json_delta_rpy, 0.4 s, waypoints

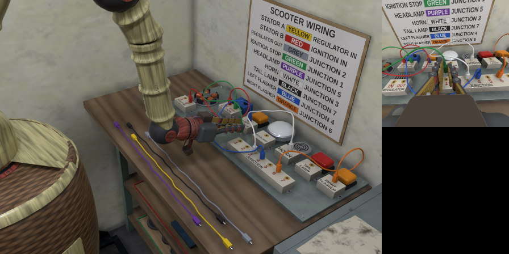R -81 -703 108, -19 -93 -31, -98 21 -2, 11. Base. Camera -707 133 806, 58 -59 -56, -71 -71 0

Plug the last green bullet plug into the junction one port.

{"arm": {"position": {"x": 1.0, "y": -0.8, "z": -23.7}, "rotation": {"roll": -0.3, "pitch": -1.1, "yaw": 0.0}, "grip": 0.00}}
